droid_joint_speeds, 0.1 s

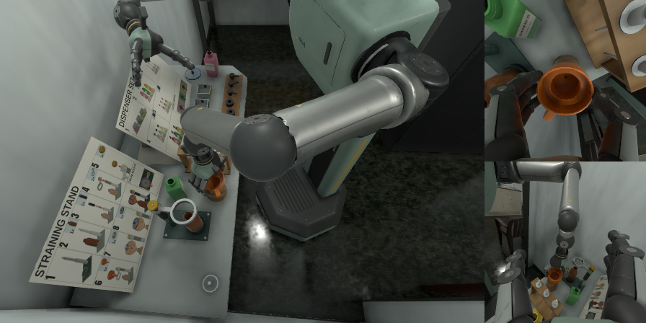R joints 54 52 -35 96 -67 53 118, 511 -121 1296, -18 98 -11, 92 21 33, 126, tips 0 -75 145, 23 74 147, 0 74 147, -23 74 147. L joints 106 13 -129 101 -53 8 -156, 499 70 975, 2 1 -100, -89 -46 -2, 79, tips 0 49 145, 23 -43 147, 0 -48 147, -23 -44 147. Torso joints 859. Base. Camera 500 471 1794, -13 -45 -88, -92 38 -6

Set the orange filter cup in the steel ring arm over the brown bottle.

[0.00, 0.00, 0.00, 0.00, 0.00, 0.00, 0.00, 0.00, 0.000, 0.000, 0.000, 0.000, 0.000, 0.000, 0.000, 0.000, 0.000, 0.000, 0.000, 0.000, 0.35, 0.13, 0.16, 0.18, -0.19, 0.28, 0.04, 0.49, 0.000, 0.000, 0.000, 0.000, 0.000, 0.000, 0.000, 0.000, 0.000, 0.000, 0.000, 0.000, -0.001, 0.000, 0.000, 0.00]
